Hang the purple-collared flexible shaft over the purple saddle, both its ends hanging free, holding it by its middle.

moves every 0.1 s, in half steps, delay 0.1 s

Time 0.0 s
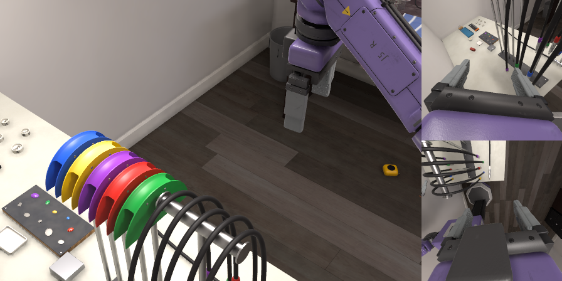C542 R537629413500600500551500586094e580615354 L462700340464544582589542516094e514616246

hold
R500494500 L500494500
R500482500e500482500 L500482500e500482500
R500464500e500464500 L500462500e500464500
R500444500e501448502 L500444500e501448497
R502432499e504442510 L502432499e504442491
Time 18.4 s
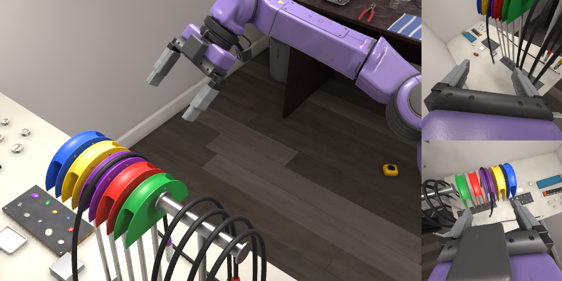C542 R480644437441573467435480573094e580625410 L462680340464544582589542516094e514596246

done
